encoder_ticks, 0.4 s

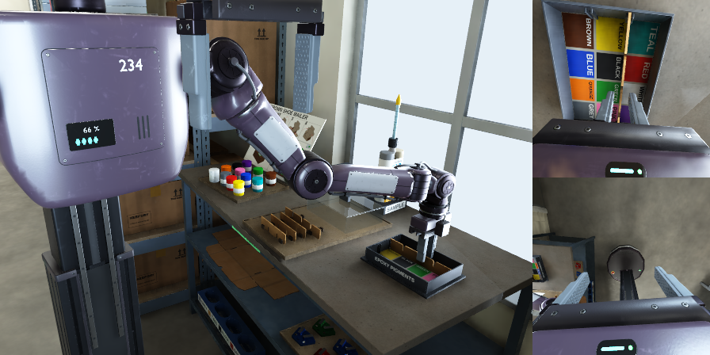R joints 164 -4 -137 89 -30 74 -166, 443 28 540, 0 0 -100, 0 -100 0, 110. L joints 18 33 62 47 4 -85 104, 294 736 42, 1 -1 -100, 10 99 -1, 24. Torso joints 814. Base. Camera 730 -206 608, -71 61 -35, 65 76 1
3916,1999,488,3061,1712,2895,157,110,2250,2429,2749,2585,2093,1086,3226,24,814,0,0,2048

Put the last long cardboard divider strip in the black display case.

3917,2000,489,3062,1711,2894,158,110,2180,2365,2807,2773,2095,985,3183,24,814,0,0,2048
